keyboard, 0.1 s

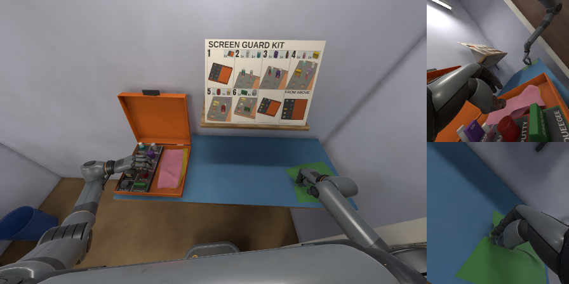R 441 691 307, 3 100 0, -5 0 100, 0, tips 16 37 125, 24 51 125, 6 50 125, -13 47 121. L -322 618 346, 69 70 19, -67 72 -18, 25, tips 17 -26 124, 25 -67 125, 6 -67 124, -14 -68 121. Base. Head -5 50. Camera 717, 0 77 64, 100 0 0

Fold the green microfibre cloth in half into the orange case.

R> a1 r6 L> x1
